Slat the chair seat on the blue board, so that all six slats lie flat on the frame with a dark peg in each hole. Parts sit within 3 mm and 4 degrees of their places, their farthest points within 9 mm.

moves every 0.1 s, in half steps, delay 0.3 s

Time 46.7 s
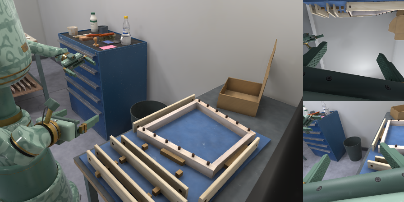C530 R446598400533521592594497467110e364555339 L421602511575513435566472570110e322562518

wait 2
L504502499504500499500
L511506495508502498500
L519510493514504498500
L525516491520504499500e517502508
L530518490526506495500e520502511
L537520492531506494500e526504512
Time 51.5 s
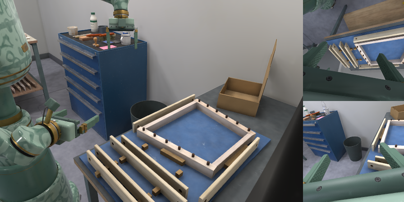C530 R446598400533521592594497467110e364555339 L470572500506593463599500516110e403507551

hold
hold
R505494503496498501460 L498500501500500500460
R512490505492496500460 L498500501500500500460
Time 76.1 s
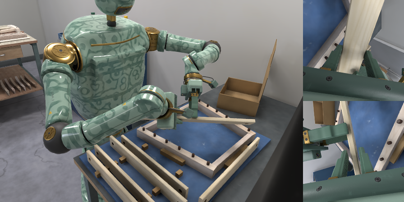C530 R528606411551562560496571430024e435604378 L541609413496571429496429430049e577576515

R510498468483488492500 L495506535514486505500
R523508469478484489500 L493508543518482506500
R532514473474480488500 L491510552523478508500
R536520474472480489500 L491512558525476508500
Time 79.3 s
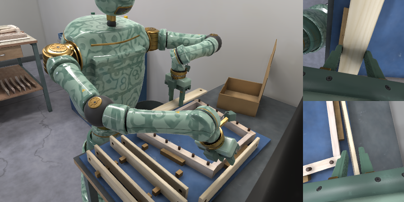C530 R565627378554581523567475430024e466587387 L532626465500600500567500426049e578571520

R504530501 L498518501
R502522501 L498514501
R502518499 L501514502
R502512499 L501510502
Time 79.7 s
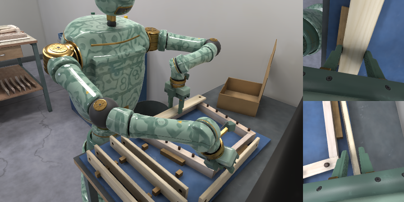C530 R566634378554581523567476430024e468589389 L532634465500600500567500426049e578575520

R501504502 L501508502
hold
R500500500
R500500500
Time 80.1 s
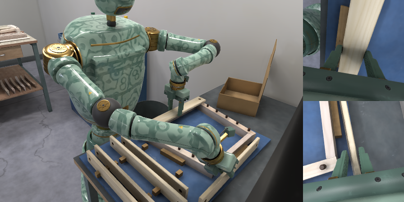C530 R567638378554581523567475430024e469590391 L532636465500600500567500425049e578576520

hold
L500500500500500500500
hold
hold
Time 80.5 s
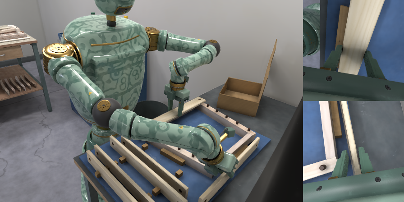C530 R567639378554581523567475430024e469590391 L532636465500600500567500425049e578576520

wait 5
R500500500500500500476 L500500500500500500515
hold
hold
hold
L498498501
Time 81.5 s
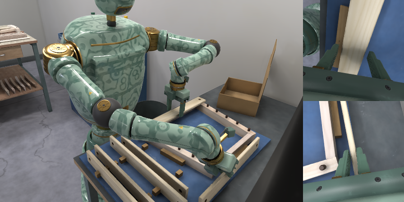C530 R567639378554581523567475430012e469590391 L532636465500600500567500425064e578576520

R498494501 L498494501
R498484501 L500490500
R500466500 L500482500
R501448502 L501470498498504499500
R495436505502502501500 L505464488493508496500
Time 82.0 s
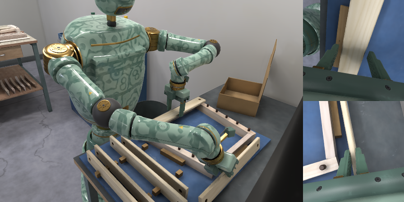C530 R567637378554581523567476430011e469590390 L532636465500600500567500425064e578576520

R490436509507504502500 L509462481488512495500
R481446515513508503500 L512462474484516494500
R474462526520514505500 L515466469482518494500
R466474530525518508500 L514468467480518493500
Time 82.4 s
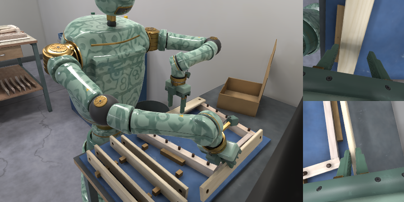C530 R566625379553581524566478428011e467584387 L533628462502600494562494422064e578571520

R463482533527520509500 L514468467480518493500
R462484535530520511500 L515466469480518493500
R462484535530520511500 L515466469480518493500
R462486535530520511500 L514466467481520493500
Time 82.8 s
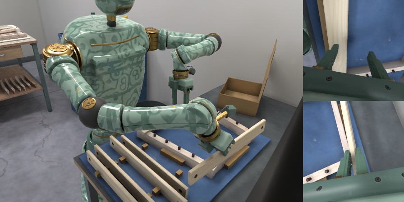C530 R559619385552580530556494418011e460586382 L537621455505598479550479416064e579568523

R462486535529520509500 L514466467481520493500
R462484535529520509500 L514466467480518493500
R462482535529520509500e467528494 L512468468480518493500
R462484535528520511500e470530498 L513466470480520493500
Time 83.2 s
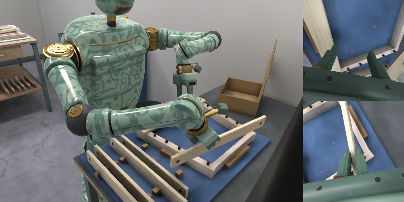C530 R551616392552576539542518411011e452590378 L540614448506593464536464414064e579566525

R464486535528520511500e468526496 L513466470480520493500
R464484535529520509500 L513466470480518493500
R464484535529518509500 L512464468480518493500
R461484533529518509500 L512466468480518493500
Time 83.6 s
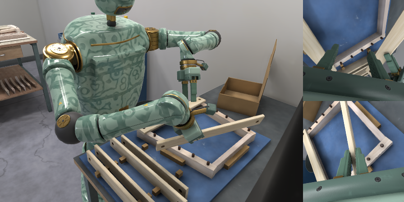C530 R543613400553571547525539412011e444596377 L543606441505586450520450416064e579566529

R464482535529520509500 L513466470480520493500
R467484532527520509500 L511468472482518494500
R470486529523516508500 L510470475484516494500
R477488521518512506500 L507478481488512495500
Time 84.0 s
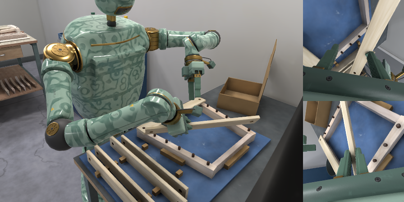C530 R534609407556564553508560420011e436602377 L546599433501577437506437423064e579567531

R485492514511508503500 L503484489491508498500
R492496508507504502500 L500490494
hold
hold
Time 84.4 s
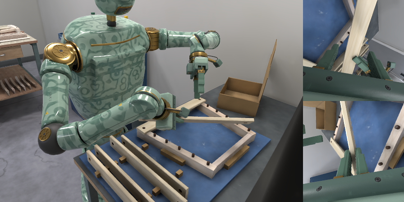C530 R530607411558559556497570428011e432605377 L548594429497572430497430428064e579567532

hold
L498500501
L497506495
L492516486
L484530471
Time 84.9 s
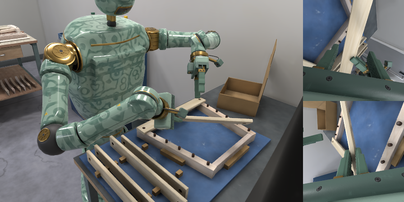C530 R529607412558559556496571430011e431606378 L548593429496571429496429429064e579568532

L477540461499502498500
L476546455
L478546456
L484536465
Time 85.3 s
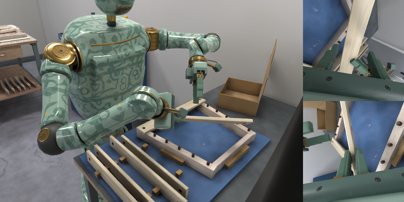C530 R529607412558559556496571430011e431606378 L545598424496571430496429429064e579569528

L489526476
L494514487
L498506494
hold
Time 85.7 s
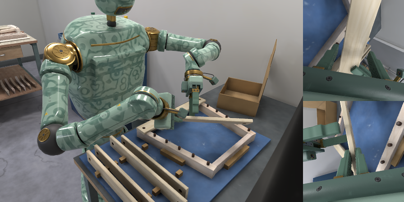C530 R529607412558559556496571430011e431606378 L541608414496571430495429429064e577575516

hold
L498498501500500500474
hold
hold
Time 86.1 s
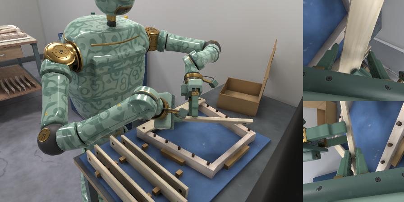C530 R529607412558559556496571430011e431606378 L541609413496571429495429429064e577576516

hold
hold
hold
R498500501500500500513
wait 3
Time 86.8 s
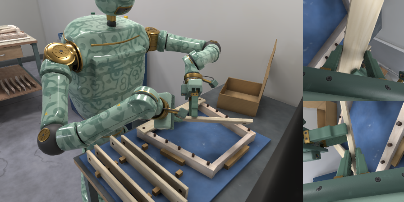C530 R529607412558559556496571430017e431606378 L541609413496571429495429429049e577576515

R498496499
R492490494
R482484486498500501500 L501500504500498500500
R469476477496504501500 L500502508502496501500
R457472472491508505500 L500504516509492504500
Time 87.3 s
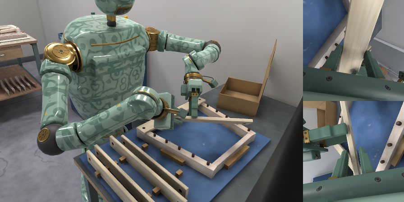C530 R529607412558559556496571430024e431606377 L541609413496571430495429429049e577576515

R450472468486512510500 L501506527514486505500
R446478469485518512500 L501508535518482506500
R445484471481520513500e457470485 L501510541523478508500
R446494477479522514500 L500510546525476508500
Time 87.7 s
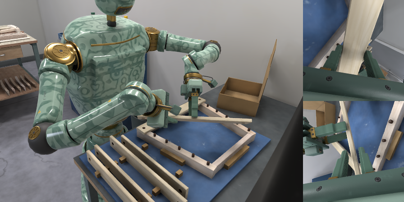C530 R523602407559562552493568427024e425602375 L541610415497573432499432427049e577575516

R456506483477522514500 L500512548525476508500
R464518491477522514500 L500512548525476508500
R473532499479522516500 L500510546525476508500
R476538502479522516500 L500510546525476508500
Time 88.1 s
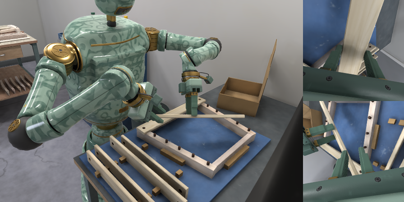C530 R511599400559574533475556421024e416595371 L542612424503583444515444418049e578572516

R476540504477522514500 L500512548525476508500
R477538506477522514500 L500512548525476508500
R477538506479522516500 L498510546525476510500
R476538504479522516500 L498508546525476510500
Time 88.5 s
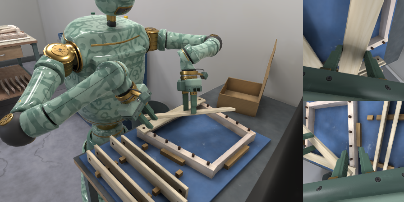C530 R504607399553584507453536419024e414590370 L542616435507593464536464414049e578568515

R476538504477522514500e530476494 L498510546525476508500
R477534506478520512500e533466493 L497510544522478506500
R479530506483518513500e536460495 L498508540520480507500
R482524503486514510500e532460496 L500504531516484506500
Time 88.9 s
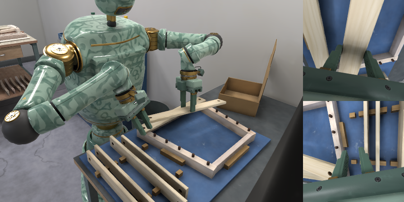C530 R499615400544589487438519424024e417588369 L542618444505598481552482417049e578567515

R488514501489510507500e526466497 L497502521511490503500
R492508502e514478498 L497500511506496500500
R496502501499502502500e506492500 L499498502502498501500
R498500501e502500499
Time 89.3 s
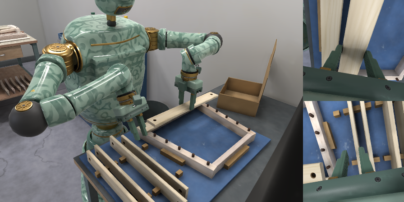C530 R495622401533589469427503431024e424580368 L542620453501600497565497424049e578566516

hold
hold
R500504500 L499504502
R500512500e498500499 L499514502
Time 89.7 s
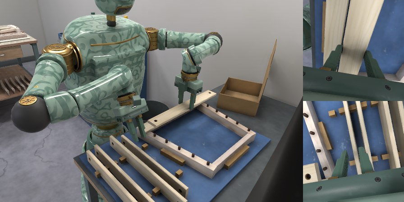C530 R494623401531589466426500433024e427577368 L541620454500600500567500426049e578566516

R500522500e498496499 L500528500
R501530498e498494499 L500536500
R503538497e502496499 L498540501
R501540498e504492499 L499538502
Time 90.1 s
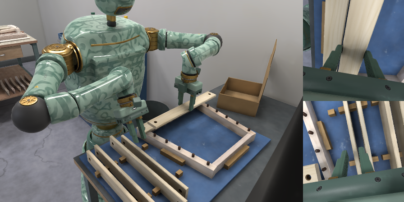C530 R494626401531589466426500433024e427577368 L541624454500600500567500426049e578568516

R501538498e506490498 L501530502
R502532499e506492498 L500520500
R500524500e506492500 L498514501
R500516500e506492500 L498510501
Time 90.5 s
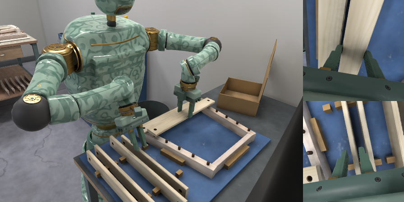C530 R495635400531589466426500433024e428575368 L541632454500600500567500426049e578573516

R500510500e504494499 L500508500500500500500
R500506500e502498499
Re500498500
hold
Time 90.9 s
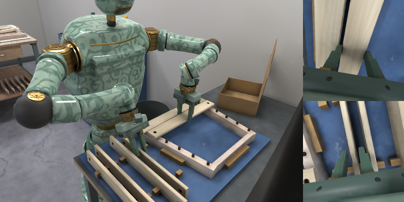C530 R495639400531589466426500433024e429574368 L541635454501600500567500425049e577574516

hold
hold
R500500500500500500476 L501500502500500500515
hold
hold
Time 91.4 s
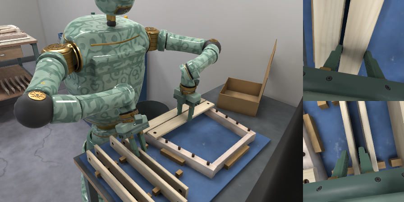C530 R495639400531589466426500433024e429574368 L541635454500600500566500425049e577574516

hold
R499494502 L498498501
R499486502 L498490501
R500470500 L499480498498502499500
